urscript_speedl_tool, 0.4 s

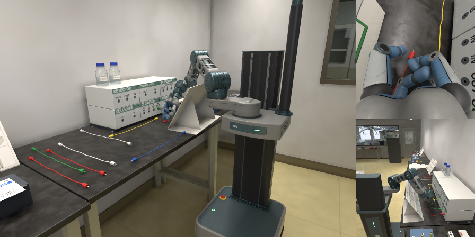R -96 422 1440, -44 72 -54, -55 26 79, 10, tips 0 -41 157, 5 0 150, 0 -12 139, 23 0 98. Base. Camera 1250, -1 29 96, 100 2 0

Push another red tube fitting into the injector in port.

speedl(in_tool([-0.024, 0.010, 0.038, 0.00, 0.00, 0.01]), a=5)
rq_move(229)
set_thumb([0.000, 0.000, 0.000])
set_index([0.000, 0.000, 0.000])
set_middle([0.000, 0.000, 0.000])
set_ring([0.000, 0.000, 0.000])
set_base([0.000, 0.000, 0.000])
